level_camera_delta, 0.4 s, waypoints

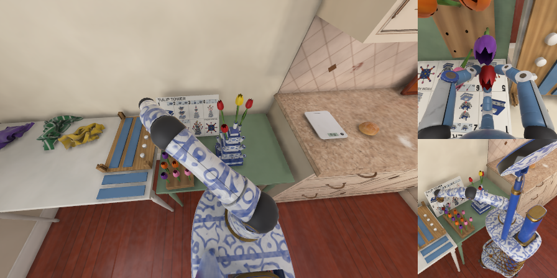R -266 682 525, 4 98 17, -88 -4 48, 30, tips 0 -22 148, 20 12 148, -20 12 148. Base. Camera 866, 0 82 57, 100 0 0

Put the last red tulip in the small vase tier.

R501481500500500500484t500507495i490494493m511494493 B500500500
